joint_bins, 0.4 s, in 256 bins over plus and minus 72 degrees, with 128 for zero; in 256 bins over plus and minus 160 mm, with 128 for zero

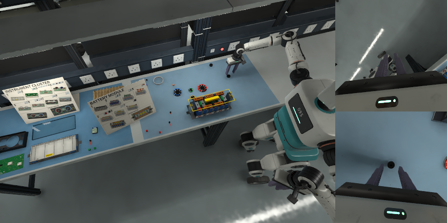R joints 52 100 -75 94 -85 67 -111, 299 -601 812, 0 0 -100, 97 26 0, 55. L joints 104 75 -73 119 110 -115 111, 333 341 1064, 0 0 -100, 88 -48 0, 22. Torso joints 336. Base. Camera 827 432 2004, 2 -48 -87, -100 2 -3

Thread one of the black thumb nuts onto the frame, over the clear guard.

126 126 125 127 127 123 128 109 128 128 128 128 128 128 128 45 128 128 128 128
